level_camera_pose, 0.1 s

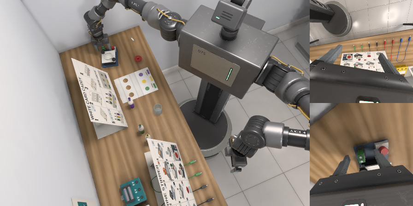R -432 1293 1020, 0 100 0, 99 0 12, 72. L 265 1011 206, 0 100 0, -2 0 -100, 110. Base. Camera 1338, -5 91 42, 100 6 0
R392823505500600500599500512072 L566753301500600500498500400110 B500500500

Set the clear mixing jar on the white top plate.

R392819505500600500599500512072
